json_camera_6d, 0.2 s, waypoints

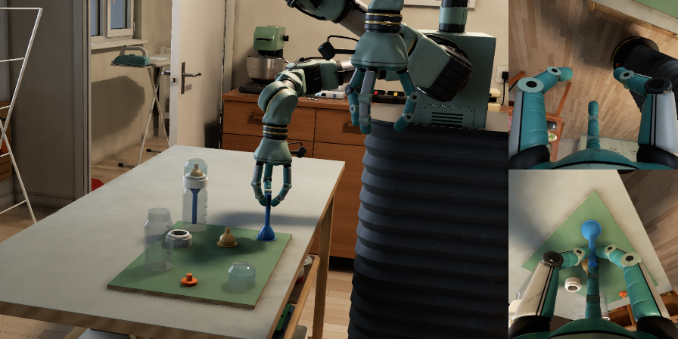R 35 72 1658, -9 98 15, 13 16 -98, 10, tips 0 -13 147, 11 6 147, -11 6 147. L 202 -80 1157, -5 97 23, -55 -22 81, 67, tips 0 41 147, 36 -21 147, -36 -21 147. Camera 565, 5 -97 -23
{"right": {"position": [0.035, 0.072, 1.658], "rotation": [0.987, 0.067, 0.147, 0.134, 0.164, -0.977], "gripper": 0.010, "thumb": [0.000, -0.013, 0.147], "index": [0.011, 0.006, 0.147], "middle": [-0.011, 0.006, 0.147]}, "left": {"position": [0.202, -0.080, 1.157], "rotation": [-0.836, 0.089, -0.542, -0.547, -0.219, 0.808], "gripper": 0.067, "thumb": [0.000, 0.041, 0.147], "index": [0.036, -0.021, 0.147], "middle": [-0.036, -0.021, 0.147]}}

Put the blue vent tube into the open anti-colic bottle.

{"right": {"position": [0.035, 0.071, 1.658], "rotation": [0.987, 0.066, 0.146, 0.134, 0.156, -0.979], "gripper": 0.000, "thumb": [0.000, -0.011, 0.146], "index": [0.007, 0.004, 0.145], "middle": [-0.007, 0.004, 0.145]}, "left": {"position": [0.202, -0.080, 1.157], "rotation": [-0.836, 0.089, -0.542, -0.547, -0.219, 0.808], "gripper": 0.068, "thumb": [0.000, 0.042, 0.147], "index": [0.037, -0.021, 0.147], "middle": [-0.037, -0.021, 0.147]}}
